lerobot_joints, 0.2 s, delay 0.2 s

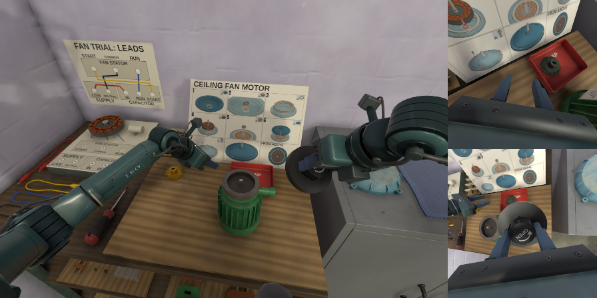R joints 82 49 -79 123 -113 71 -118, 471 -109 255, 47 31 -83, 27 -94 -19, 48. L joints 40 31 -39 81 -125 58 -14, 615 167 86, 51 -41 -75, -64 -77 -1, 42. Torso joints 460. Base. Head 12 40. Camera 113 17 577, 75 15 -64, 20 -98 0
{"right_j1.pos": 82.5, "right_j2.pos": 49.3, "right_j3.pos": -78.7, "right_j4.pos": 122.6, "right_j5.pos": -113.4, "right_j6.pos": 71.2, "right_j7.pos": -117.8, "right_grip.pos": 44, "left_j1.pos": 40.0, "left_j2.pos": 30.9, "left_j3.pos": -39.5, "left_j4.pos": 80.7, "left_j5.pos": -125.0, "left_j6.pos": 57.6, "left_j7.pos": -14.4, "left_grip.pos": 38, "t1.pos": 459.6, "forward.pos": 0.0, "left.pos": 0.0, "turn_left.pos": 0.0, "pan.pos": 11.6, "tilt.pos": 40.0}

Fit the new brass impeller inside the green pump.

{"right_j1.pos": 82.5, "right_j2.pos": 49.3, "right_j3.pos": -78.7, "right_j4.pos": 122.6, "right_j5.pos": -113.4, "right_j6.pos": 71.3, "right_j7.pos": -117.8, "right_grip.pos": 35, "left_j1.pos": 32.4, "left_j2.pos": 35.4, "left_j3.pos": -34.6, "left_j4.pos": 89.7, "left_j5.pos": -144.5, "left_j6.pos": 59.1, "left_j7.pos": 14.6, "left_grip.pos": 38, "t1.pos": 459.6, "forward.pos": -0.2, "left.pos": -0.1, "turn_left.pos": 0.0, "pan.pos": 11.6, "tilt.pos": 40.0}
